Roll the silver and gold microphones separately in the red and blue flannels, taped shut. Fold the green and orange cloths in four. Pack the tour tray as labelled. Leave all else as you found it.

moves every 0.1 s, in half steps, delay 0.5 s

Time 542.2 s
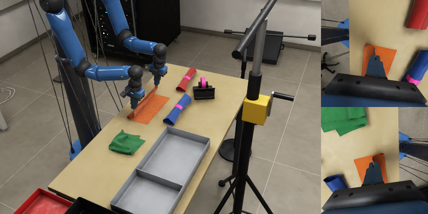C537 R452771607485599509414483549002e387721634 L484771662485598508586517451002e438719716

R516526492 L516526492
R514524493501500502500 L515524495501500502500
R513524494 L513524496
R511524495 L513524494
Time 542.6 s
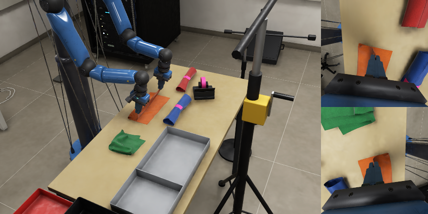C537 R457777604482598510415479549002e394719631 L489777659482598511585521451002e444716711

R510524493501500502500 L509524496501500502500
R508520494 L509520496
R507518496 L505518497
R504514498 L504514498
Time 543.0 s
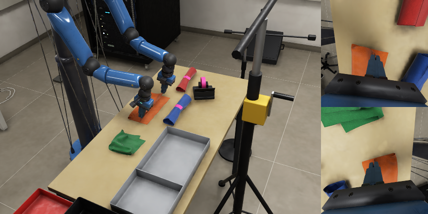C537 R461783602480597512416477549002e400716628 L493783657480597512584523451002e449713707

R502512499 L502512499
R500508500 L502508499
R500504500 L502504499
R500502500 L500502500
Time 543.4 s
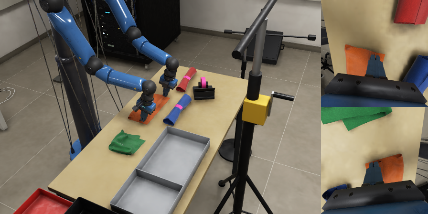C537 R463788601479597512416476548002e404714626 L495788656479597512584524452002e452710704

hold
hold
hold
R500500500500500500510 L500500500500500500510
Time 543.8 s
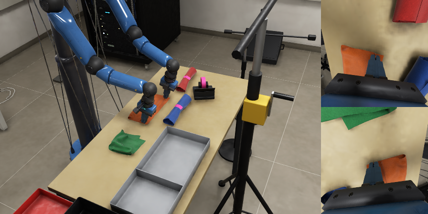C537 R464791601479597512416476548002e406713626 L495791656479597512584524452002e454708702

R500498500500500500507 L500500500500500500507
R502498499
hold
R500500500
L500498500
R500498500500500500506 L502498499500500500506
L502498499
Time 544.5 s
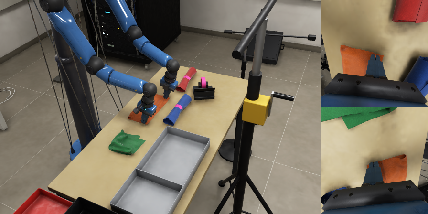C537 R464791601479597512416476549002e406713626 L496791655479597512584524452004e454708702

R504498498500500500508 L504498498500500500508
R505498497 L505496497
R507496496500500500504 L505496497500500500510
R507494496 L505496497
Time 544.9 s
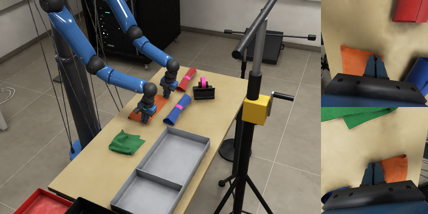C537 R464791601479597512416476549008e406713626 L496791655479597512584524452008e454708702

R505490497 L507490496500500500512
R505482497499500498500 L507480496499500498500
R505476497498500496504 L504476496498500496500
R504476500497500495500 L503476496497500495500
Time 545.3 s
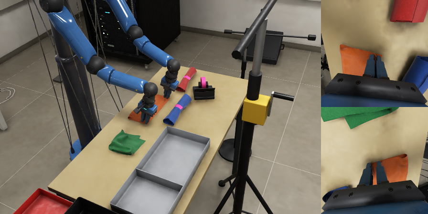C537 R465791600479597512416476549016e407712625 L496791655479597512584524452008e455707701

R501480502496502496500 L500480496497502495504
R498484505495506494500 L497488495496506497500
R494488510495510494503 L496492493496510497500
R485490514494516492500 L496494491496516497500
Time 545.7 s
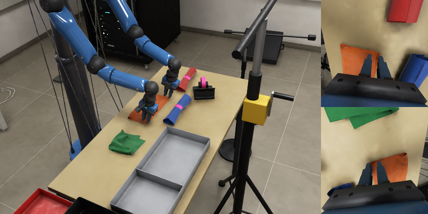C537 R466788599480597512416476549018e407712625 L498788654480597512584524451020e456707701

R479492517491522491500 L494494487495522498503
R477492521490526489500 L492494484493526499500
R474492524490528489503 L489496483493528499500
R473494527492530488500 L488496481495530498500
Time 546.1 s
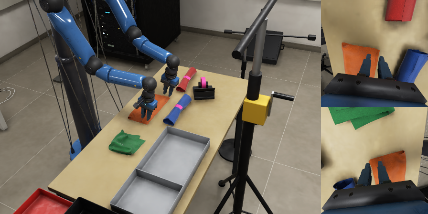C537 R467784600484598509416482551022e404714627 L498784653483598510584520449024e453709703

R473496527492532488500 L490496480495532498504
R475496526493534490500 L492496479494532501500
R478496527495532489504 L490498480494532501500
R481498525497530490500 L491498482496530500500
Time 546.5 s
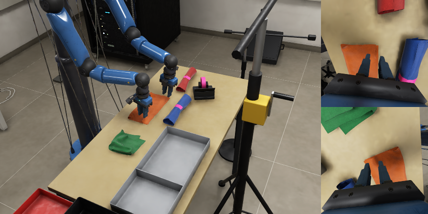C537 R462782604493600504426492567028e394719632 L497783650486599508573515434027e451710703

R485500523498530492500 L490500485496530500500
R489500523500528491500 L489500483496528500500
R495500525502528490500 L490500485496528500503
R496500529502530490500 L490500485496530502500
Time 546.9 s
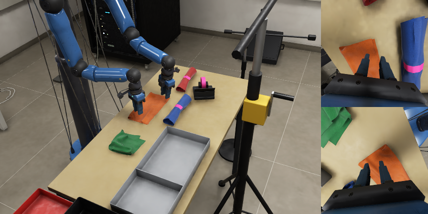C537 R456781610502600498445503583032e381722638 L494782645488599507555512417031e450710701

R497502530499532489503 L489502483496532502500
R498502532499532489500 L488500481496532500500
R501502533502532490500 L489500483496532500500
R503502532502532490500 L490502485496532502500
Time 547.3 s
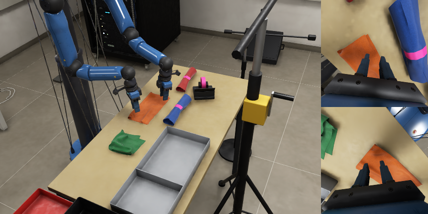C537 R453780615508600496463507593032e373724642 L492782642490599506537509408031e449709700

R503504532502530490500 L490502485496532502500
R505504531503530492500 L490502485496530502500
R508504529501528493500 L488502486496528502503
R509504527502526495500 L489502488498526501500
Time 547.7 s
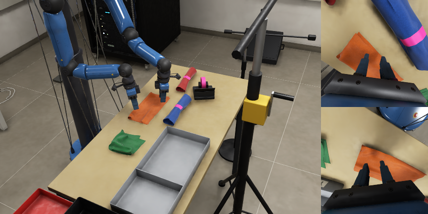C537 R453781622515599493490509599035e366724644 L490782638491599505510506401034e448708698

R510504524503524496500 L492502488497522499500
R512504523503522496500 L492502488497522499500
R512504523503520496500 L490504489498522501500
R512506523504520496500 L492506488498520501500
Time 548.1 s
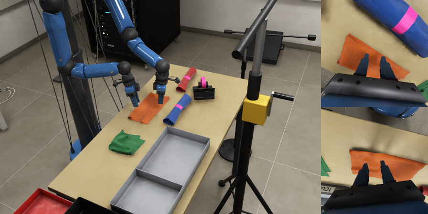C537 R454782629520597490514507599035e363724644 L488783634490599505486504401034e448707695

R513508522504518496500 L492508488497518499500
R513506521503516496500 L491506491497518499500
R509504518503514496500 L494504492497516499500
R507504514504510498500 L495504494498510501500
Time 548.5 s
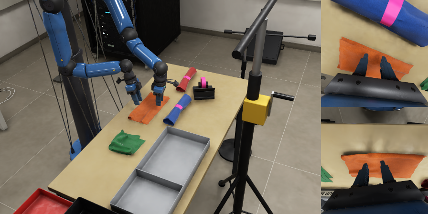C537 R456783635521597487532505595035e364724644 L485784632491599505468502405037e448706694

R504504509504506498500 L496504496498506501500
hold
hold
hold
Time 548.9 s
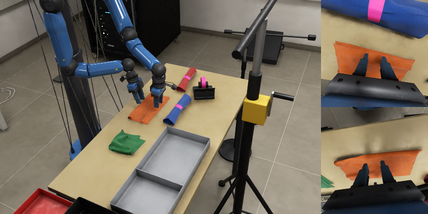C537 R459784640522597487545502589035e366724644 L484785629492600505455501411037e447706692

R500502500 L501502502501500502500
R500506500 L503506501502500504500
R502508499501500502500 L504510498502500504500
R502510499 L504512498503500505500
R502510499 L504512498503500505500
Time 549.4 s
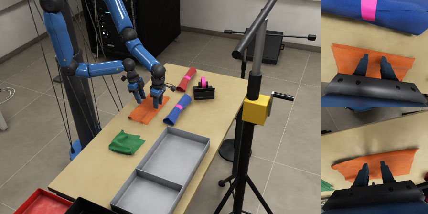C537 R460785641523597488548500587035e367724644 L483786628492600504451500413037e447705691

R501510502 L502512499503500505500
R501510502501500502500 L500510500
R500510500 L502508499501500502500
R500510500 L500508500
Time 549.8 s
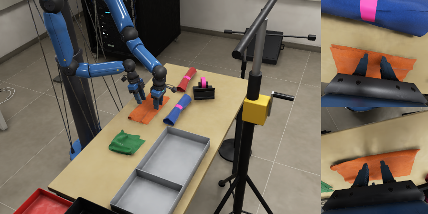C537 R460786641522597488548500588035e367724644 L483788629490599505451500413037e449703689

R500510500 L500508500
R500510500 L498508501
R500510500 L500506500
R500508500 L500506500
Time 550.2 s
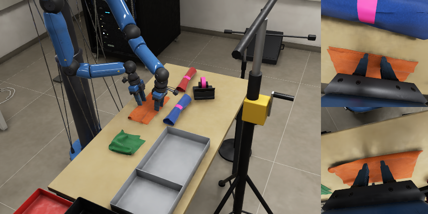C537 R461789641521597489548500588035e368724644 L484791628486599507451500413037e453698685

R500506500 L500504500502500499497
L500502500
L500502500500500500500
hold
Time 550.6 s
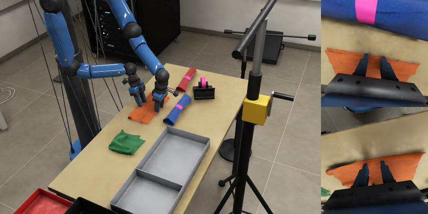C537 R461791641521597489548500588035e369724644 L484792628486599507451500413037e454695682

hold
hold
hold
hold
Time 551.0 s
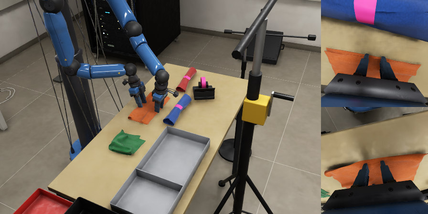C537 R461792641521597488548500587035e369724644 L484793628487599508451500413034e456691680

hold
R500502500
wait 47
R500502500500500500492 L500502500500500500494
hold
L501502502500500500494
hold
hold
L498502501
R500502500500500500495 L498502501500500500495
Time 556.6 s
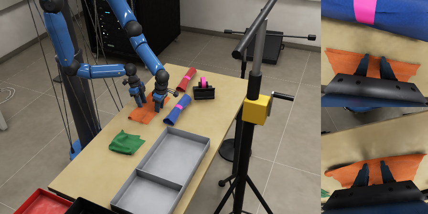C537 R461792641521597488548500587035e369724644 L484793628486599508451500413034e456691680

hold
hold
hold
R500502500500500500495 L501502502500500500494
hold
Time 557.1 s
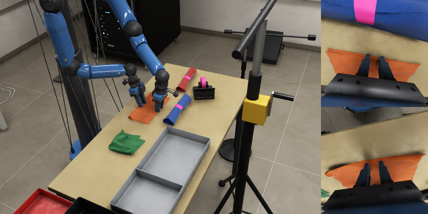C537 R461792641521597488548500588027e369724644 L484793628486599508451500413028e456692680

hold
hold
R502502499500500500494 L498502501500500500495
hold
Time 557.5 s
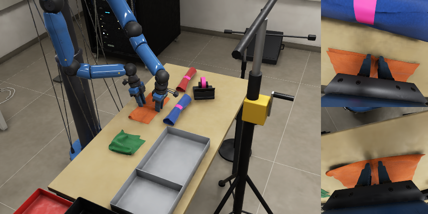C537 R461792641521597488548500587023e369724644 L484793628486599508451500413023e456692680

hold
R500502500
R500502500500500500494 L501502502500500500494
R500502500500500500494 L499502503500500500494
L499502503500500500495
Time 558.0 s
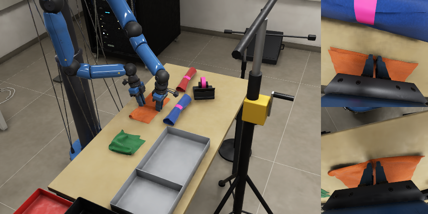C537 R461792641521597488548500587013e369724644 L484793628486599507451500413013e455692680

hold
hold
hold
hold
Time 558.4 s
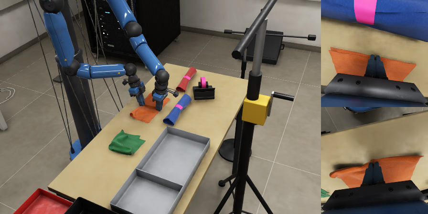C537 R461792641521597488548500587005e369724644 L484793628486599507451500413004e455693681

hold
hold
hold
hold
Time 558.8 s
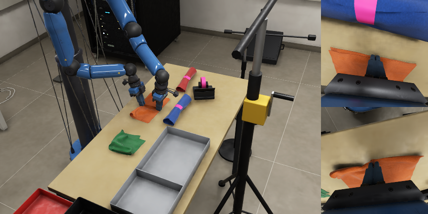C537 R460792641521597488548500587005e369724644 L484793628487599507451500413002e455693681

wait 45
R500498500 L500498500
R500494500 L500494500
R502490499 L500488500
R500486500 L498484501
R500482500500500500495 L498480501
R500480500 L500478500
R500478500 L500476500
R500474500 L500476500
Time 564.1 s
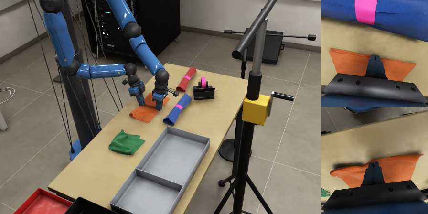C537 R461792641521597488548500587005e369724644 L484792628487599507451500413002e454695682

R500472500 L500472500498500501500
R501468502502500499500 L498466501
R501464502504500498500 L498464501498500501500
R500464500 L500464500496500500500
